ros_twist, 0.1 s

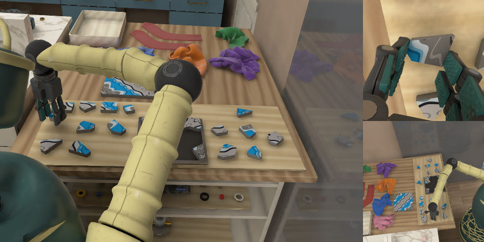R 428 422 881, -1 0 -100, 33 -94 0, 47. Base. Camera -63 -492 1615, 64 47 -60, 63 -77 6

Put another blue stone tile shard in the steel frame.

twist: {linear: {x: 0.090, y: -0.181, z: 0.018}, angular: {x: 0.00, y: -0.02, z: -0.56}}
gripper: {position: 0.038}
cmd_vel: {linear: {x: 0.000, y: 0.000}, angular: {z: 0.00}}
